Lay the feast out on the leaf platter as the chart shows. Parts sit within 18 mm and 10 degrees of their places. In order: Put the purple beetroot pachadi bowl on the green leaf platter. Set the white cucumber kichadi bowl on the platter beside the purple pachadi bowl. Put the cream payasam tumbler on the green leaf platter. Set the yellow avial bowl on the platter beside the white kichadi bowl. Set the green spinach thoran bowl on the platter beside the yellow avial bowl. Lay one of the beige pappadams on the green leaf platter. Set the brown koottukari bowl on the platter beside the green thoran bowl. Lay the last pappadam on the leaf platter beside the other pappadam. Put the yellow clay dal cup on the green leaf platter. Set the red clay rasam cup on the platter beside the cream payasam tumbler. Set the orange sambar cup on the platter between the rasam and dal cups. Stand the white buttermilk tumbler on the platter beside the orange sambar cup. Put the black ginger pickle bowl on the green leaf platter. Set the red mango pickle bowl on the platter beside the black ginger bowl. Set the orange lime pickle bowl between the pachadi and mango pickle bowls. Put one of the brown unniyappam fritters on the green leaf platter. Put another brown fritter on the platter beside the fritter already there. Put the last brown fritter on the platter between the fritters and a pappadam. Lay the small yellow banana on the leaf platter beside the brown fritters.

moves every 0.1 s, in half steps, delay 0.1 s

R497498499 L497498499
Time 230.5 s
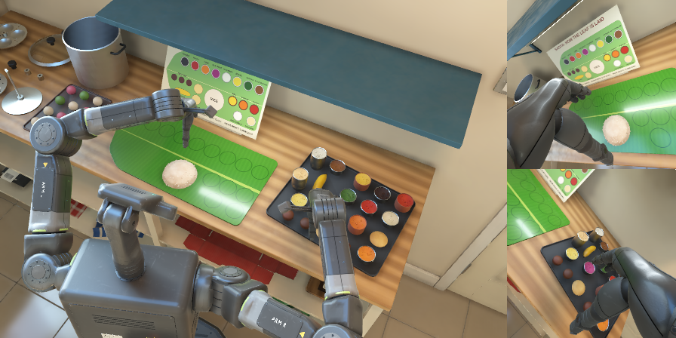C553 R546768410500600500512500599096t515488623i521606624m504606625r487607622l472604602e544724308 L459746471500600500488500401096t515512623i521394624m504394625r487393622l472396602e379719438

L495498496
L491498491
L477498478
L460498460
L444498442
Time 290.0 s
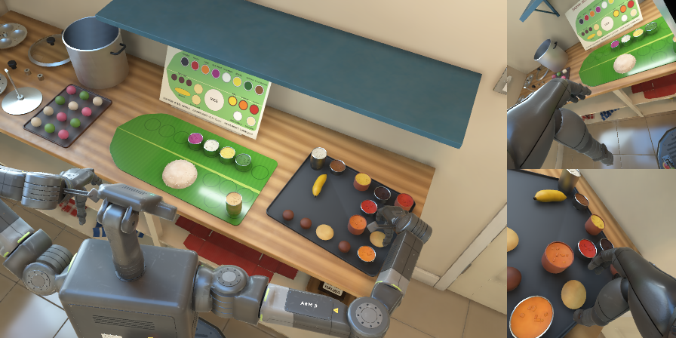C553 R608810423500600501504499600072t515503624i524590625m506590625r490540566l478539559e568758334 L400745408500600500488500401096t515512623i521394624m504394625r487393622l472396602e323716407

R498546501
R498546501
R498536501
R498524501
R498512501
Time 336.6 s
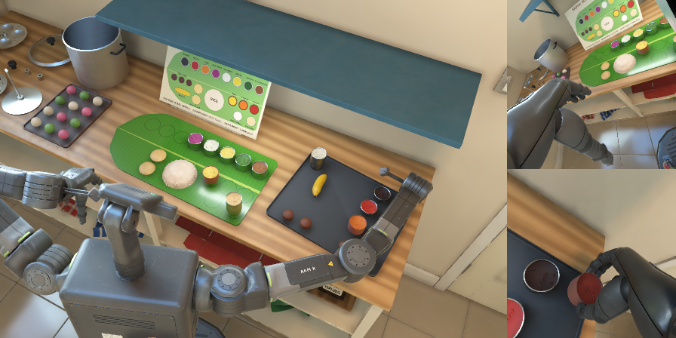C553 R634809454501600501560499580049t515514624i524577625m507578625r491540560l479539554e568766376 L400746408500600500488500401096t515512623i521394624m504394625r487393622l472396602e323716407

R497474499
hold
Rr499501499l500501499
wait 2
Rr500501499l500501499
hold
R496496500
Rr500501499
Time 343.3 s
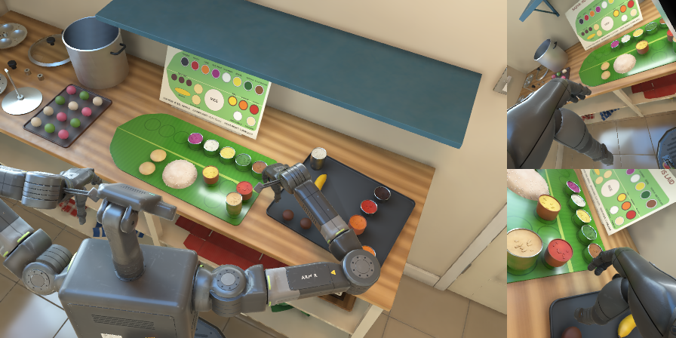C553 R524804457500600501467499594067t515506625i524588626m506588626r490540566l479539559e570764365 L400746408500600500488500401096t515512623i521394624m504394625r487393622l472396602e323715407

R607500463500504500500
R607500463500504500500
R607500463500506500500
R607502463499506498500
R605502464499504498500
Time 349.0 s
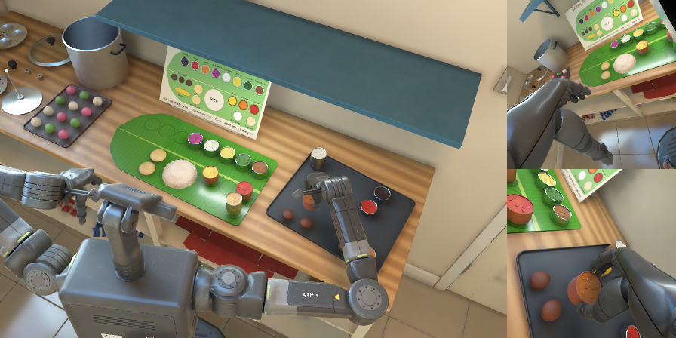C553 R550801449500600501485499599049t515515624i524579625m506579626r490543556l478542551e570762349 L400746408500600500488500401096t515512623i521394624m504394625r487393622l472396602e323716407

R388486542500506500500e496502586
R388486542500506500500
R386492541500506500500
R386490541500506500500
R387494540500506500500
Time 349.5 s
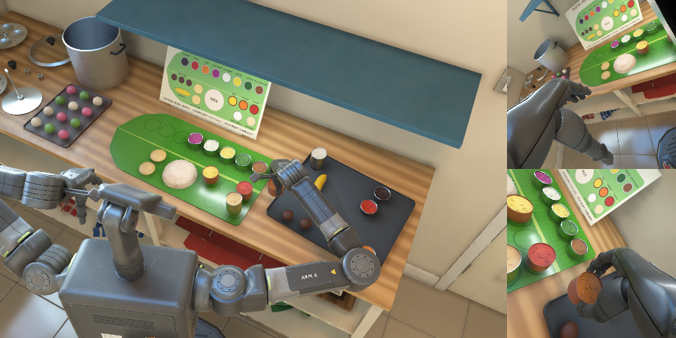C553 R525798458500600501490499599049t515515624i524579625m506579626r490543556l478542551e569763371 L400746408500600500488500401096t515512623i521394624m504394625r487393622l472396602e323716407

R387496540501506502500e457498607
R392502540501506502500e452496601
R397506537502506499500
R416518529502506499500
R436528521
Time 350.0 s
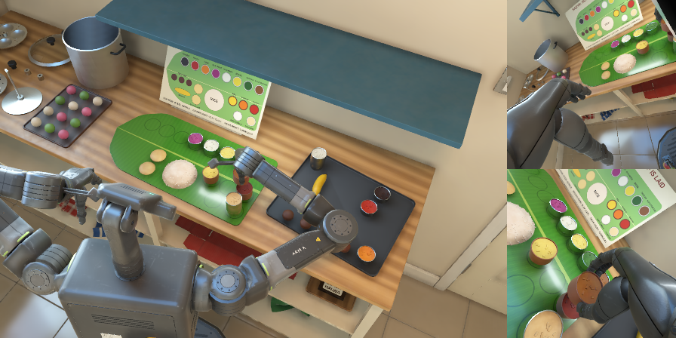C553 R494798470500600501496499600049t515515624i524579625m506579626r490543556l478542551e558764399 L400746408500600500488500401096t515512623i521394624m504394625r487393622l472396602e323715407

R463540511500502500500
R482546505
R496546500
R499544498
R501532497
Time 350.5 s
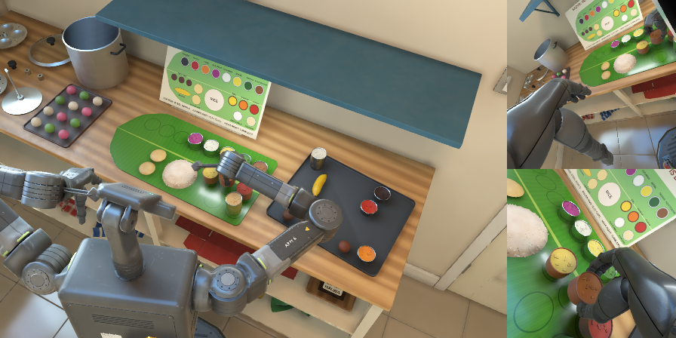C553 R485809474500600501498499600049t515515624i524579625m506579626r490543556l478542551e552769407 L399746409500600500488500401096t515512623i521394624m504394625r487393622l472396602e323715407

R499522498t500511499i500495500m500494499
R499510498t500504500i500498500m500498500
R499504498t500499500i500501500m500501500
Rt500499500
Rt500498500i500502500m500502500
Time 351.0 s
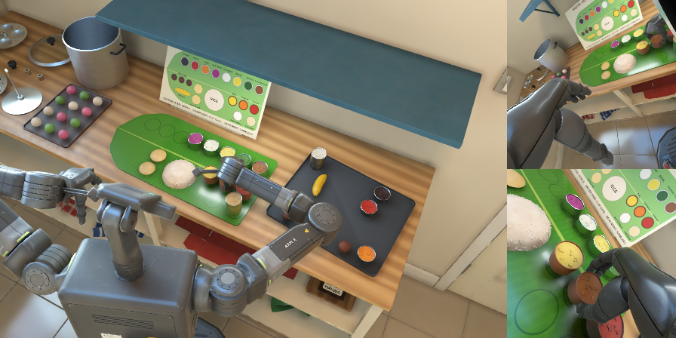C553 R485814474500600501498499600051t515513624i524580626m506579626r490543556l478542551e552772406 L399746408500600500488500401096t515512623i521394624m504394625r487393622l472396602e323715407

Rt500498500i500503500m500502500
Rt500494500i500506500m500506500r500499501l500499501
Rt500494500i500506500m500507500r500499502
Rr500498506l501498505
R501496497r500499504l501499503
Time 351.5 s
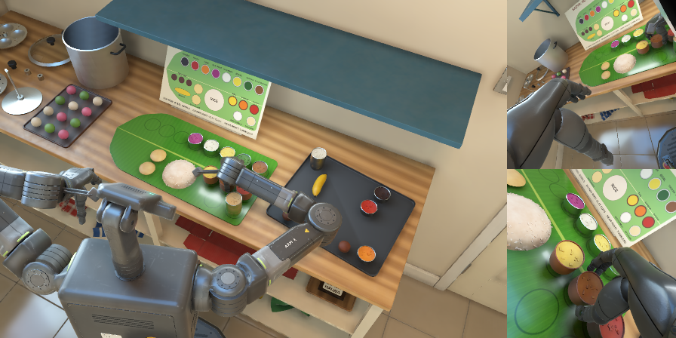C553 R485815474500600501498499600062t515508624i524586626m506585626r490542557l478541551e552772406 L399746409500600500488500401096t515512623i521394624m504394625r487393622l472396602e323715407

R502496495r500497505l501498506
Rr500498503
R501498497r500499503l500499504
Rr500500502
hold
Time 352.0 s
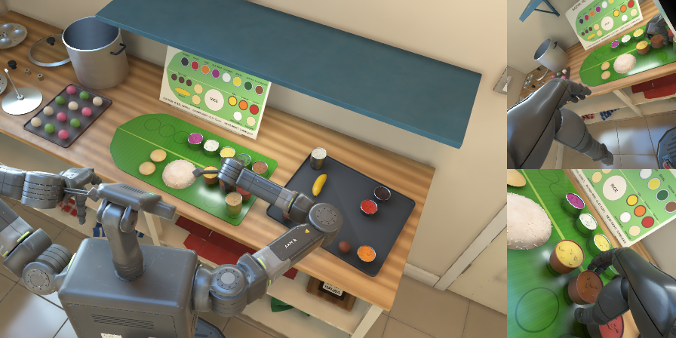C553 R485815474500600501498499600067t515506624i524587626m506588626r490539564l479539559e552772406 L399746408500600500488500401096t515512623i521394624m504394625r487393622l472396602e323715407

R500494500r500501502
R499484498e501486502
R504470500
R515458503
R534450509500502500500
R556448515
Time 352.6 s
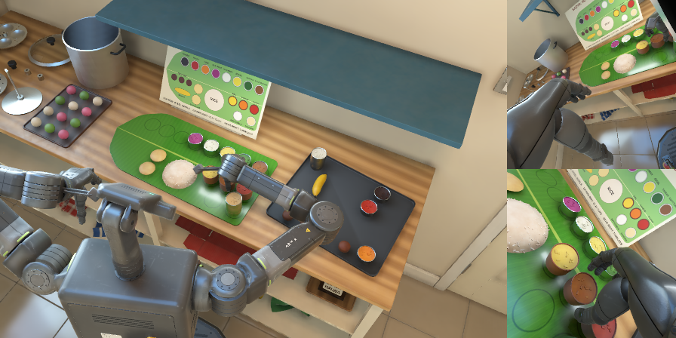C553 R485811474500600501498499600067t515506624i524587626m506588626r490540566l478539559e553769405 L399746409500600500488500401096t515512623i521394624m504394625r487393622l472396602e323715407

R576450523
R593458530500502500500
R603470531
R605484530500502500500e523492463
R603494531500502500500e518494470
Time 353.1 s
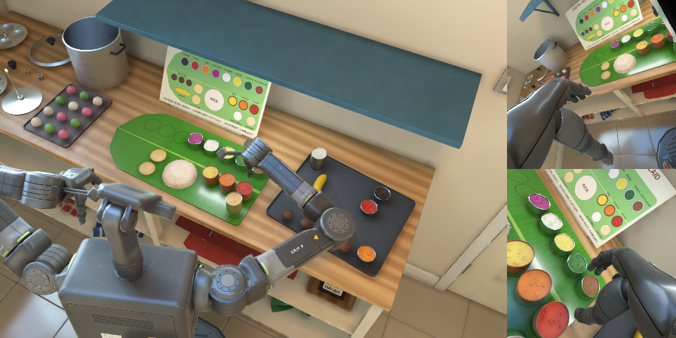C553 R503800479500600501499499600067t515506624i524587626m506588626r490540566l478539559e559765397 L400746408500600500488500401096t515512623i521394624m504394625r487393622l472396602e323715407

R604498533e513500477
R604498533500502500500e509502484
R606496532502504499500e507500487
R606498532e503500496
R604496533502502499500e497500504
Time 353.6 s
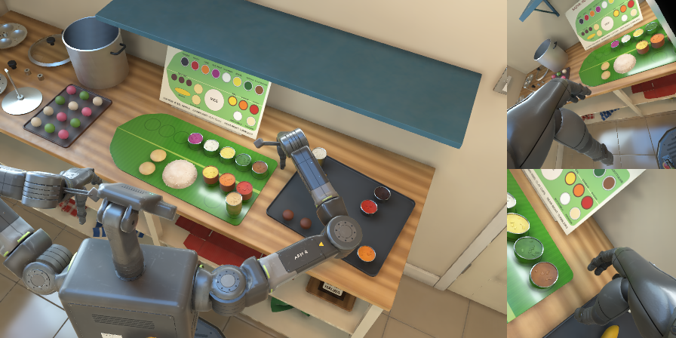C553 R533799489500600500501500600067t515506624i524587626m506588626r490540566l478539559e562764392 L400746408500600500488500401096t515512623i521394624m504394625r487393622l472396602e323716407

R600498530e493500513
R596496530502502499500e490498519
R581500525
R562500519
R541500512500502500500
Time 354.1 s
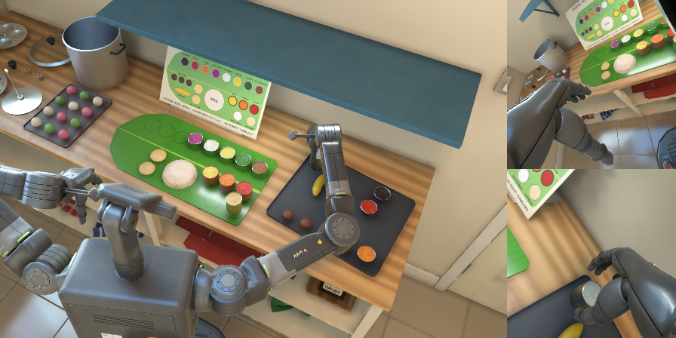C553 R559799496500600501502499600067t515506624i524587626m506588626r490540566l478539559e560764395 L400746408500600500488500401096t515512623i521394624m504394625r487393622l472396602e323715407

R521500505
R507498501
hold
hold
hold
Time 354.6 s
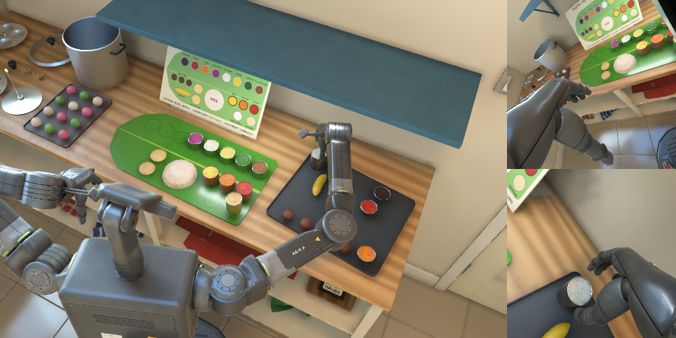C553 R565799498499600501503499600067t515506624i524587626m506588626r490540566l478539559e559764397 L400746408500600500488500401096t515512623i521394624m504394625r487393622l472396602e323715407

hold
hold
R497496499
hold
R497496499
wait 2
R496506497
R495518498
R496532500
R497536499t500503500i500498500m500497500
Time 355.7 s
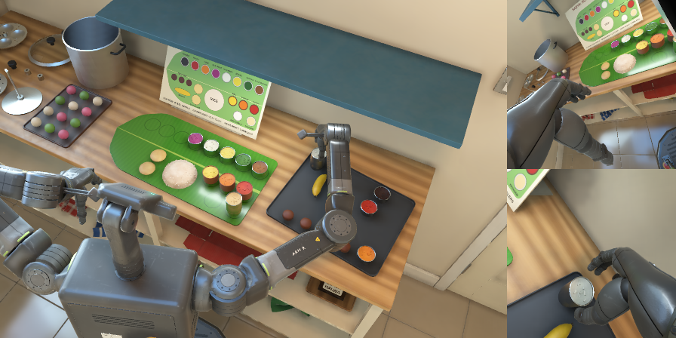C553 R564801498499600501503499600067t515506624i524587626m506588626r490540566l478539559e559765397 L400746408500600500488500401096t515512623i521394624m504394625r487393622l472396602e323715407

R497532499t500508500i500492500m500492500
R499522498t500512500i500489500m500488500
R498512496t500506500i500493500m500493500
Rt500505500i500498500m500497499r500500499
Rt501510498i499498499m500496498r500500497l501501498
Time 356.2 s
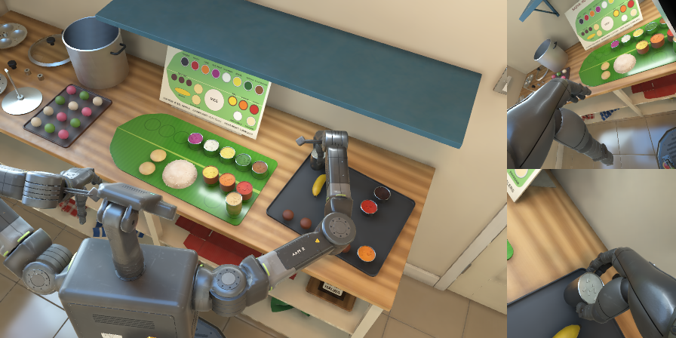C553 R564809499499600501503499600050t515514625i524578626m506579626r490540566l478539559e559768397 L400746408500600500488500401096t515512623i521394624m504394625r487393622l472396602e323715407

Rt501517498i499494499m500493498
Rt501515498m500492498r500500497l501501497
R497496499t500517497i499491499m500489498r500500497
R497490499i499490499l500500498
R497482499r500500497l500500498
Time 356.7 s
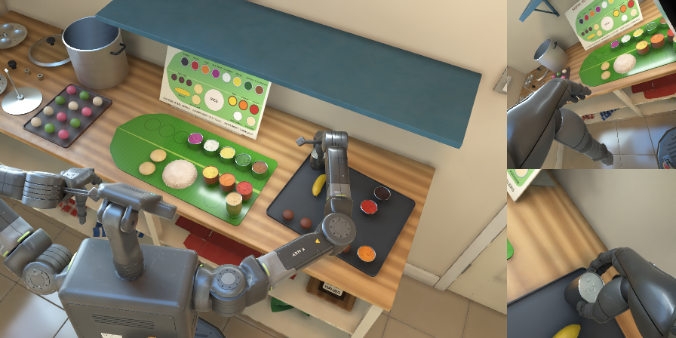C553 R564809498499600501503499600047t515517624i523578625m506579625r490540562l479540556e559768397 L400746409500600500488500401096t515512623i521394624m504394625r487393622l472396602e323715407

R497468499i500491499l500500498
R497458499i500492499r500500497l500501498
R499454498
R499458498r500501498l500501498
R499472498
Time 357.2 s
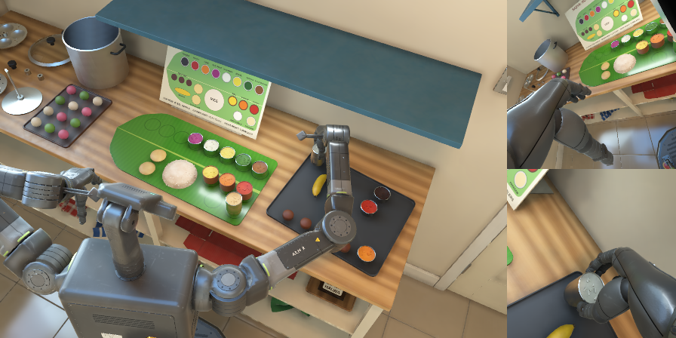C553 R564802499499600501503499600047t515516624i524577625m506578625r490540558l479541553e559766397 L400746408500600500488500401096t515512623i521394624m504394625r487393622l472396602e323715407

hold
Rr499501499l500501499
hold
R496496497
R491494496r500501499
R485490492
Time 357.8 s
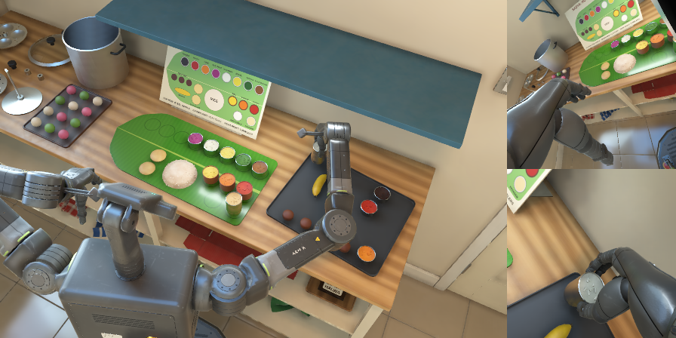C553 R564799499499600501503499600047t515516624i524577625m506578625r490542557l478542551e559765398 L400746408500600500488500401096t515512623i521394624m504394625r487393622l472396602e323715407

R464486483499498498500e509492484
R443482474499496498500e514492475
R419478464500494500500e516492471
R405474458500492500500
R399474455500492500500
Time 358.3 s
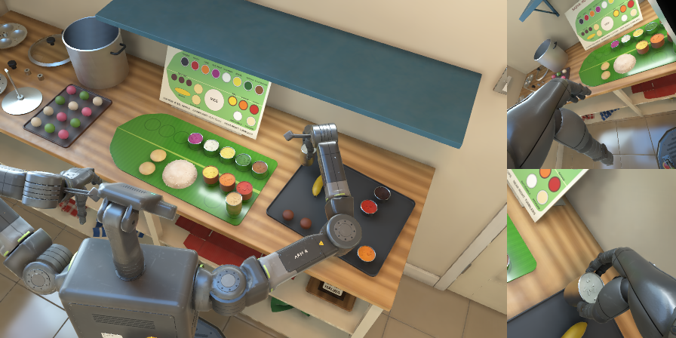C553 R551796493500600501500499600047t515516624i524577625m506578625r490542556l478542551e561764393 L400746408500600500488500401096t515512623i521394624m504394625r487393622l472396602e323715407

R397472455500492500500
R397472455500492500500
R397472455498492501500
R396474454498492501500e497486506
R397474455500492500500e493484513
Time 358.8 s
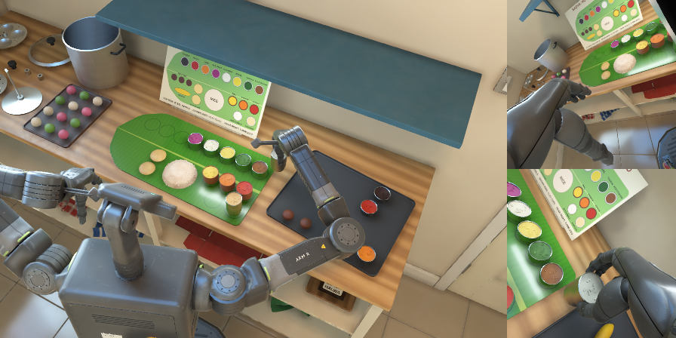C553 R527791483500600501494499600047t515516624i524577625m506578625r490542556l478542551e563762390 L400746409500600500488500401096t515512623i521394624m504394625r487393622l472396602e323715407

R397476455500492500500e490486519
R396480454498492501500t502518497i498492499r500501500e486488525
R394484455499492503500
R396490454500494500500
R396496454500492500500
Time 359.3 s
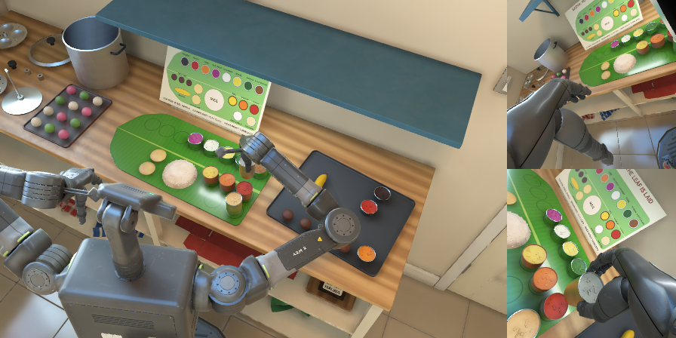C553 R501786472500600501487499599047t515516624i523577625m506578625r490543556l478542551e560759395 L400746408500600500488500401096t515512623i521394624m504394625r487393622l472396602e323715407

R399504455500492500500
R410516460498494501500
R423530466498494501500e471502538
R449542477e481510524
R469548485e491520514
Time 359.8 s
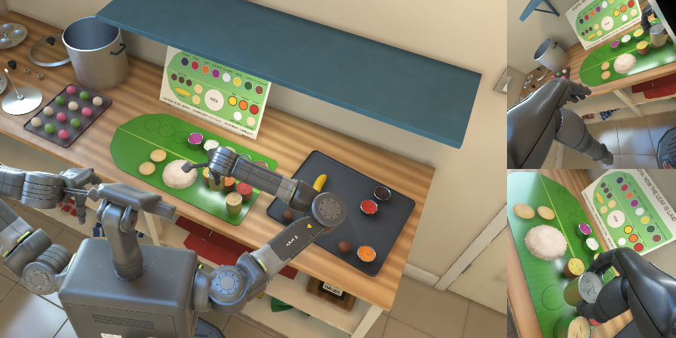C553 R475790461500600501481499598047t516516624i523577625m506578625r490543556l478542551e552758407 L399746409500600500488500401096t515512623i521394624m504394625r487393622l472396602e323716407

R486552491e497524504
R495554496
R499548498t500518497i500492499m500491498
R501546497
R502532499
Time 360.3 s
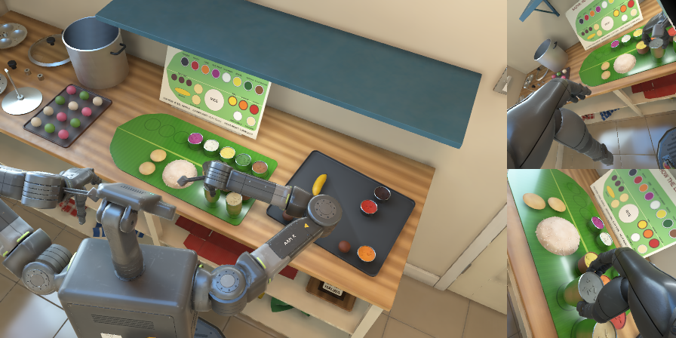C553 R472804460500600500481500598047t516516624i524577625m506578625r490543556l478542551e551764408 L399746408500600500488500401096t515512623i521394624m504394625r487393622l472396602e323715407

R502520499t500513498i499494499m500493499
R501510497t500504500i500498500m500498500
Rt500499500i500501500m500501500
Rt500499500i500501500m500501500
Rt500499500i500502500m500502500
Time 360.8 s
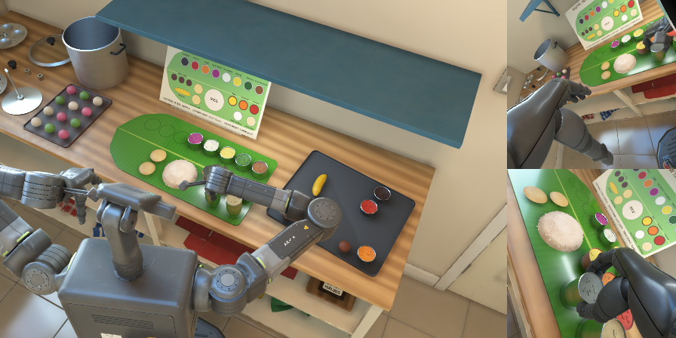C553 R472808460500600501481499598049t515515625i524578625m506579626r490543556l478542551e551767408 L399746408500600500488500401096t515512623i521394624m504394625r487393622l472396602e323715407

Rt500498500i500503500m500502500
Rt500494500i500506500m500505500r500499501l500499501
Rt500493500i500507500m500506500r500500503
Rr500499504l500498503
R500500500r500499503l501498506
R502500499r500497504
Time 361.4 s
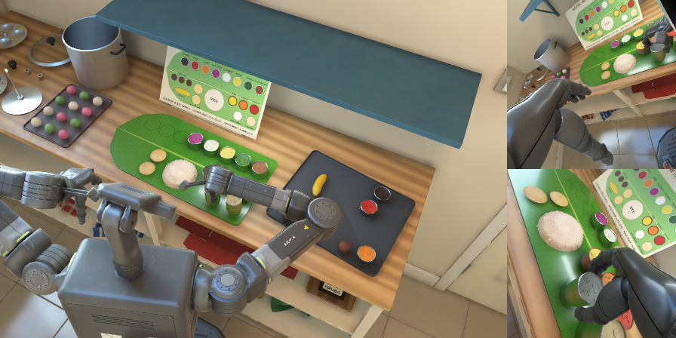C553 R472809460500600501481499598064t515507624i524586625m506586626r490542559l478540553e551767408 L399746408500600500488500401096t515512623i521394624m504394625r487393622l472396602e323715407

Rr500498504
Rl500500502
Rr500500502l500500502
Rt500501500r500500502
R499492498r500500502
R499482498
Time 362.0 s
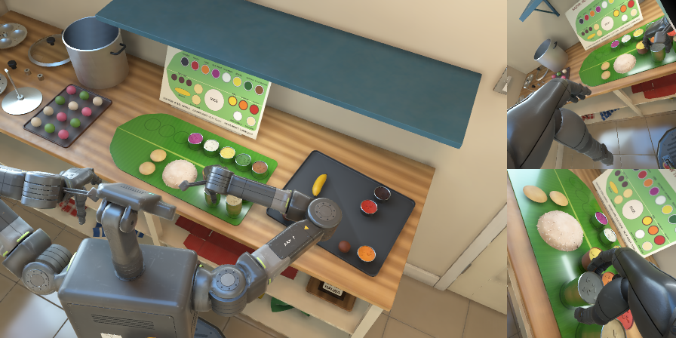C553 R472809460500600501481499598065t515506624i524586625m506586626r490540564l478539559e551768407 L399746408500600500488500401096t515512623i521394624m504394625r487393622l472396602e323715407

R505468497
R515456494
R536444490
R559440482500502500500
R581442477500504500500
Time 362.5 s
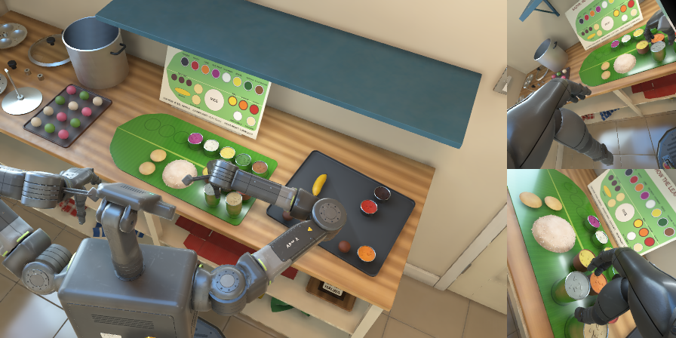C553 R477799459500600501481499598065t515507624i524586625m506586626r490540566l478539560e554764405 L399746409500600500488500401096t515512623i521394624m504394625r487393622l472396602e323715407

R596450471500504500500e553480413
R604462469500504500500e553486399
R608478469500506500500e548496390
R611488470500506500500
R610496468500506500500
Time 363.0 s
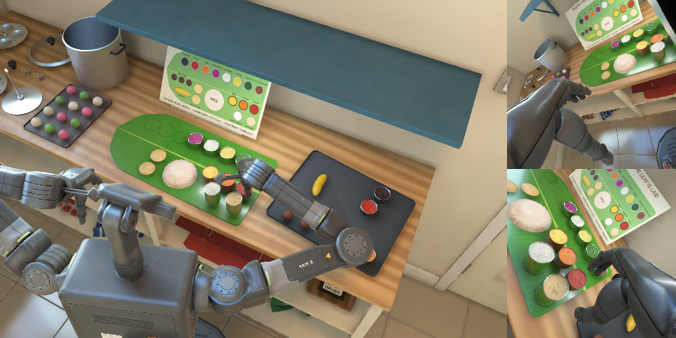C553 R503789451500600501485499599065t515507624i524586625m506586626r490540566l478539560e566760382 L400746408500600500488500401096t515512623i521394624m504394625r487393622l472396602e323716407

R610498468
R612498467499506498500
R611498470
R611498470500506500500
R611500470500506500500
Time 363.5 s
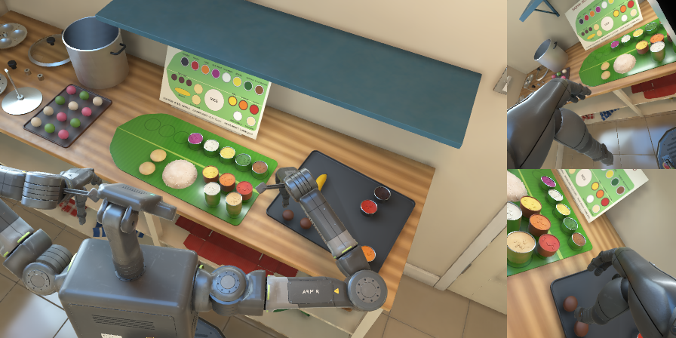C553 R531789443500600501489499599065t515507624i524586625m506586626r490540566l478539560e571761354 L400745408500600500488500401096t515512623i521394624m504394625r487393622l472396602e323716407

R610498468500506500500
R607498470499504498500
R603498472499504498500
R589498475500504500500e494506467
R571498480500504500500
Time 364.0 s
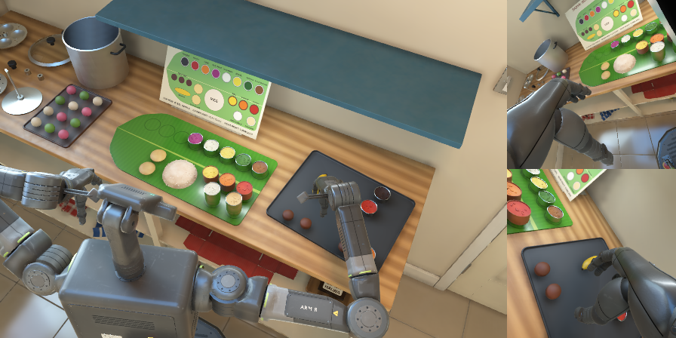C553 R559789435500600501494499600065t515507624i524586625m506586626r490540566l478539560e569761337 L400745408500600500488500401096t515512623i521394624m504394625r487393622l472396602e323716407

R546498489
R522500495
R508498498
hold
hold
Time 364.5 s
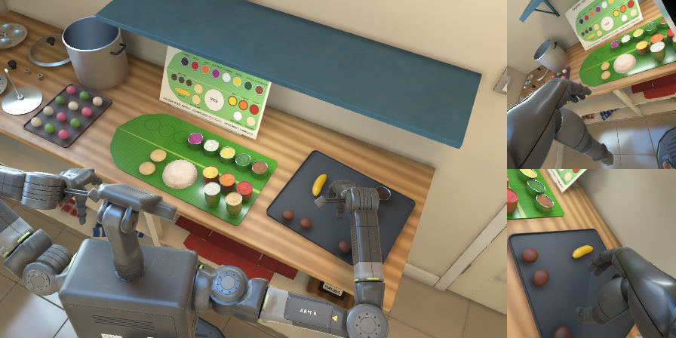C553 R568789432500600501495499600065t515507624i524586625m506586626r490540566l478539560e568762333 L400746408500600500488500401096t515512623i521394624m504394625r487393622l472396602e323716407

hold
hold
hold
R496498505
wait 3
B501501500
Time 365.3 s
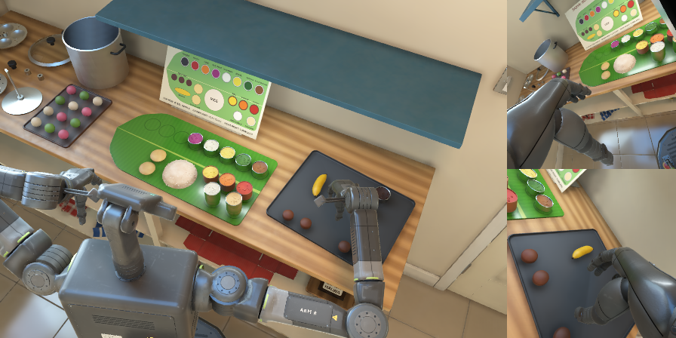C553 R568789433500600501495499600065t515507624i524586625m506586626r490540566l478539560e568762334 L400745408500600500488500401096t515512623i521394624m504394625r487393622l472396602e323716407

B507505502
B518512505
B531521509
B541528511
B548533513
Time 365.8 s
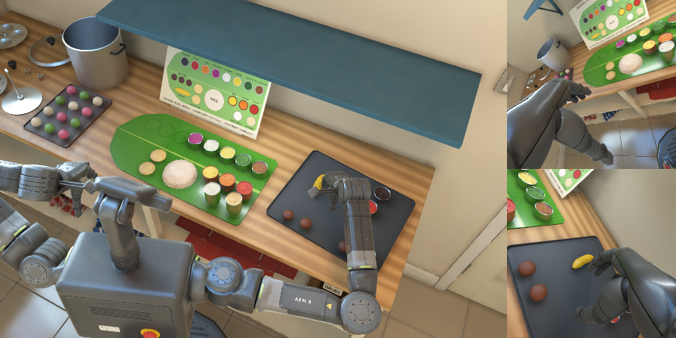C553 R562789443499600502494498600065t515507624i524586625m506586626r490540566l478539560e565762343 L394745416500600500489500401096t515512623i521394624m504394625r487393622l472396602e318716413

B550535513
B547533513
B539528511
B529520508
B516511504
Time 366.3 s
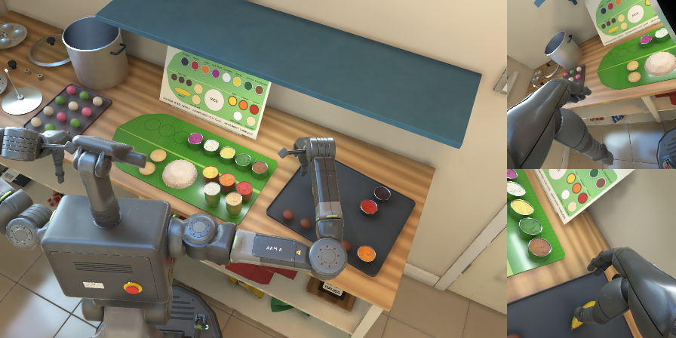C553 R543789476500600501489499599065t515507624i524586625m506586626r490540566l478539560e551762374 L377746441500600500494500400096t515512623i521394624m504394625r487393622l472396602e302715433

hold
hold
hold
hold
hold
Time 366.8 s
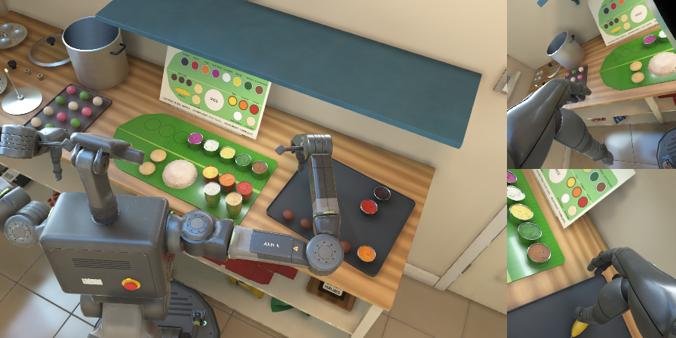C553 R543789477499600501489499599065t515507624i524586625m506586626r490540566l478539560e548762379 L376745441500600500494500400096t515512623i521394624m504394625r487393622l472396602e299715436

hold
hold
hold
hold
hold
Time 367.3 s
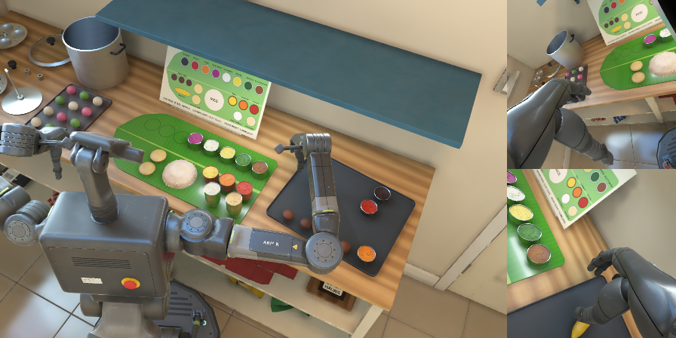C553 R542789478500600501489499599065t515507624i524586625m506586626r490540566l478539560e548762379 L376745442500600500494500400096t515512623i521394624m504394625r487393622l472396602e299715437

R504498500t500498500i500502500m501502500
R515498499500502500500
R539498493500508500500
R566498487500512500500m500501500
R593500482500514500500
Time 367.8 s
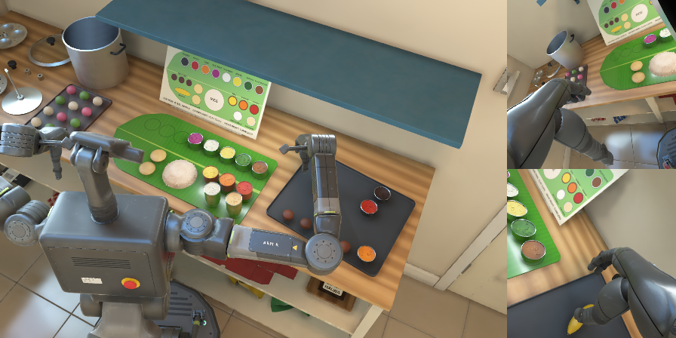C553 R548789477499600501492499600068t515505624i524588625m507588626r490540566l478539560e548762378 L376746442500600500494500400096t515512623i521394624m504394625r487393622l472396602e299715437

R606504482501516497500
R612512481501518497500
R612520481500518500500
R614528480500518500500
R610534482499518498500
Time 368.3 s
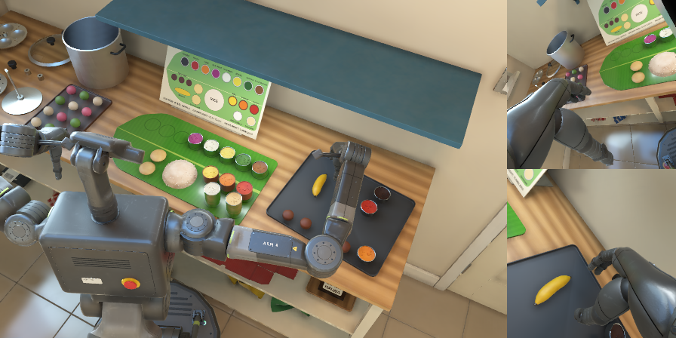C553 R576793471499600501507499600068t515505624i524588625m507588626r490540566l478539560e548761377 L376745442500600500494500400096t515512623i521394624m504394625r487393622l472396602e299716437

R610538482499518498500
R609540483499518498500
R606538482501518497500
R602538484501518497500
R586536486499514498500
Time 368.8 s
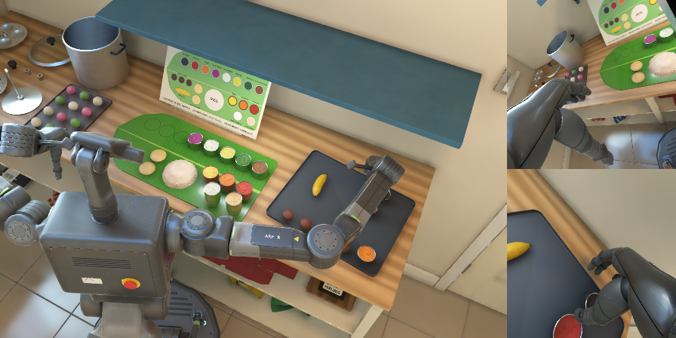C553 R605803466500600501523499597068t515505624i524588625m507589626r490540566l478539560e549761384 L376745442500600500494500400096t515512623i521394624m504394625r487393622l472396602e299716437

R565530490499510498500
R537520494501506497500
R517512498501504497500
R504504500
hold
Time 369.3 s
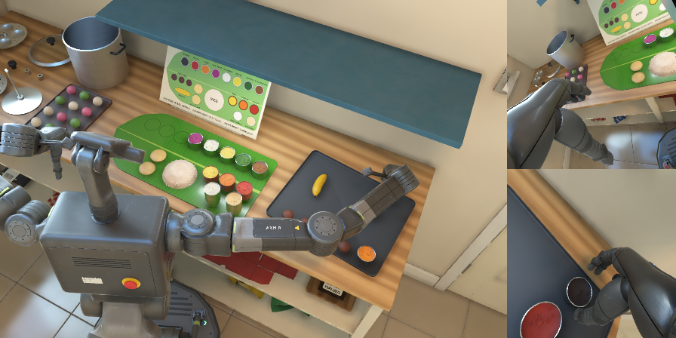C553 R617810464501600501529499596068t515505624i524588625m507589626r490540566l478539560e550762394 L376745442500600500494500400096t515512623i521394624m504394625r487393622l472396602e299716437

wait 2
R496506500
R496516500
R497528499
R497534499t500502500i500497500m500497500
R496530502t500508500i500492500m500492500
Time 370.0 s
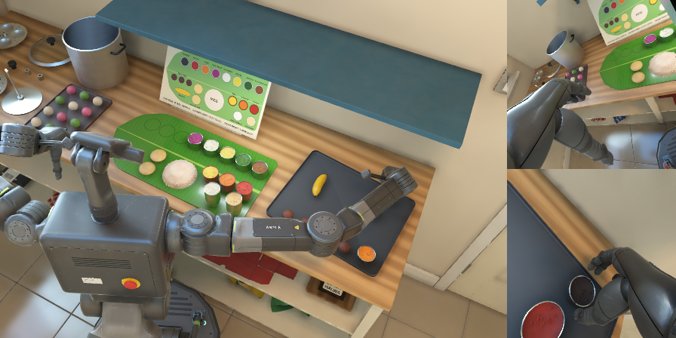C553 R617812464501600501530498596068t515505624i524588625m507589626r490540566l478539560e550763394 L376745442500600500494500400096t515512623i521394624m504394625r487393622l472396602e299716437

R496524502t500512500i500488500m500488500
R498510501t500511500i500489500m500488500
Rt500504500i500495500m500495500
Rt500500499i499499500m500499500
R497498499t500506499i499498499m500497498r500501499l501500499
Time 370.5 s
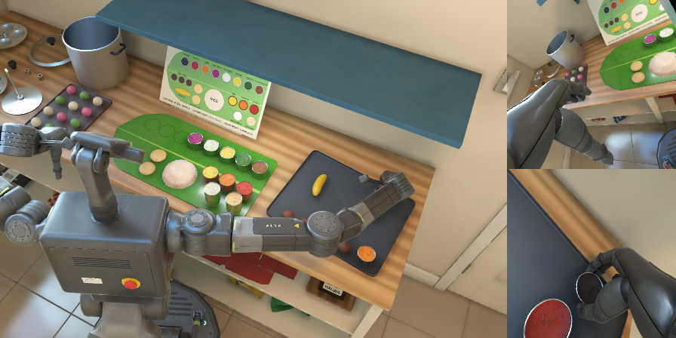C553 R617819464501600501529498596050t515513625i524577626m506578626r490540566l478539560e550763394 L376745442500600500494500400096t515512623i521394624m504394625r487393622l472396602e299716437

Rt501512498i499496499m500495498r500500497l501500497
R498496501t501514499i500495499m500494498
R498490501t501514499i500494500m500493499r500500497
R498482501i499493500r500500497l500500498
R497470499l501500498
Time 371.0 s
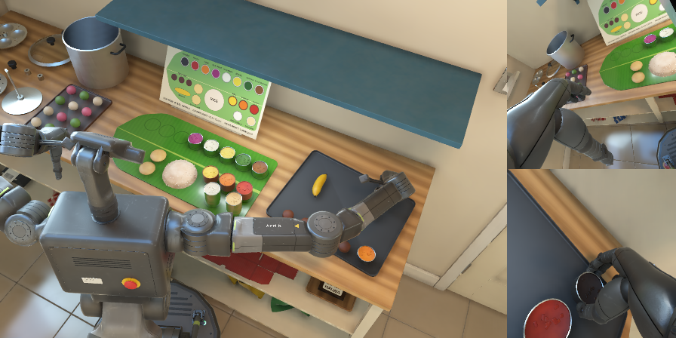C553 R617818464501600501529499596048t515515624i524577625m507578625r490540562l479539557e550763394 L376745442500600500494500400096t515512623i521394624m504394625r487393622l472396602e299716437

R497460499i499493499r500500497l501501498
R496456502r500500497l500501498
R496462502
R498476501t500514498r500501498l500500498
R498488501
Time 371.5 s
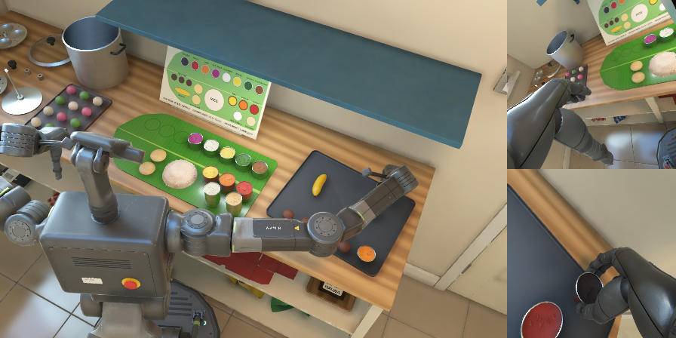C553 R617809464501600501529498596048t515514624i524577625m507578625r491540558l479540554e550762393 L376745442500600500494500400096t515512623i521394624m504394625r487393622l472396602e299716437

Rr499501498l500501498
hold
hold
R492496502r500502499l500501499
R480494506
R460492515500498500500
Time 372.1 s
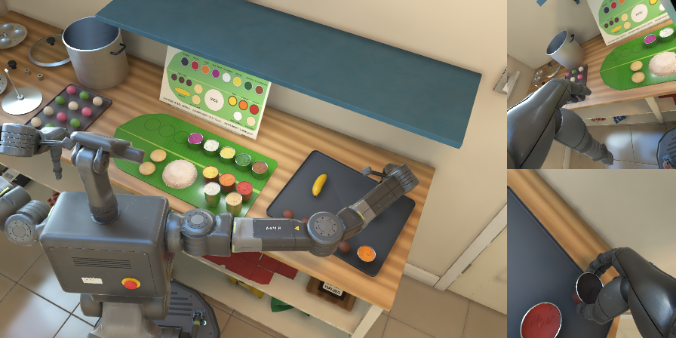C553 R617809464501600501529498596048t515514624i524577625m507578625r490541556l478541551e550762393 L376745442500600500494500400096t515512623i521394624m504394625r487393622l472396602e299716437

R438488524
R413486533500496500500e498500458
R398486539500496500500e498502462
R391486542501494502500e497502472
R389486543501494502500e499496485
